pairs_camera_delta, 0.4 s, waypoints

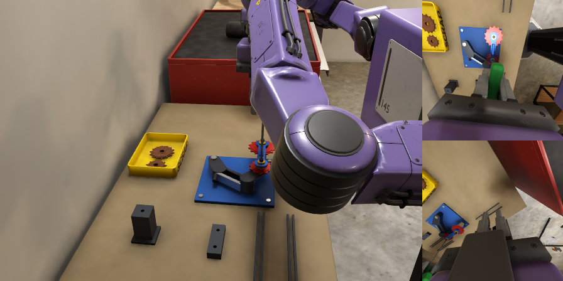R 120 -214 976, 3 86 51, 58 -43 69, 17. L 98 -63 716, 3 86 51, 96 12 -25, 21. Base. Camera 506, -3 -86 -51

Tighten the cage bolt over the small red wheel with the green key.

R: position x=+0 y=+0 z=+0 | L: position x=+0 y=-5 z=-4 rotation rx=-0.7 ry=-34.1 rz=-20.2 grip=-21 | base forward=+0 left=+0 turn_left=+0.0
